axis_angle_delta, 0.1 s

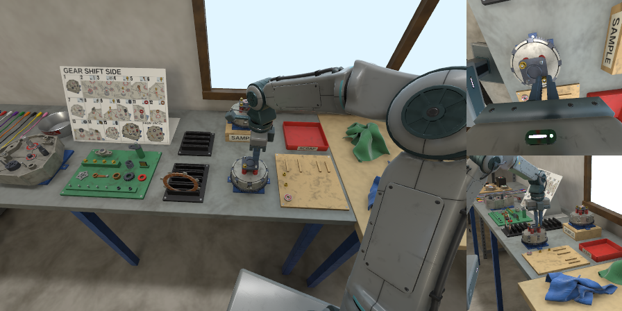R 473 276 117, 0 1 -100, 97 24 0, 9. Base. Head 21 46. Camera -1 179 617, 65 24 -72, 35 -94 0

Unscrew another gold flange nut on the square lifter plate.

position: 0.0 0.0 0.0; rotation: -0.01 0.00 1.00 30.1; gripper: 0.0
base: 0.0 0.0 0.0
head: -0.1 0.0
